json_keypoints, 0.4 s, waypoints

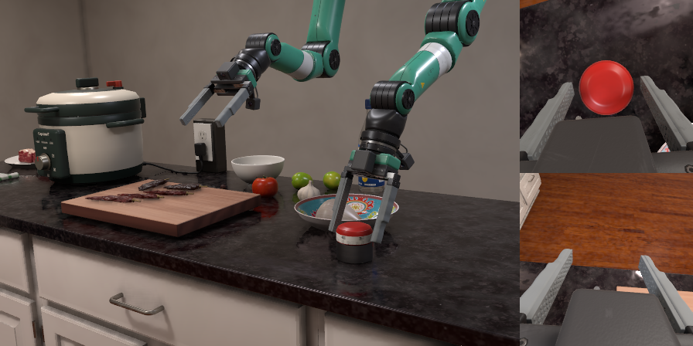R 535 -200 237, 84 0 -54, 0 -100 0, 80. L 499 104 50, 43 -8 -90, -18 -98 0, 80. Base. Camera 1358 546 352, -79 -59 -20, -59 81 -4
{"right": {"points": [433.5, -199.7, 302.2, 534.5, -149.8, 237.3, 534.5, -249.8, 237.4]}, "left": {"points": [447.4, 114.1, 158.4, 489.6, 55.0, 50.6, 508.0, 153.3, 50.3]}, "base": [0.0, 0.0, 0.000]}

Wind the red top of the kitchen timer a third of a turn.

{"right": {"points": [433.6, -199.7, 302.4, 534.6, -149.8, 237.5, 534.5, -249.8, 237.5]}, "left": {"points": [447.2, 114.2, 158.4, 492.2, 69.6, 50.6, 505.3, 139.0, 50.4]}}
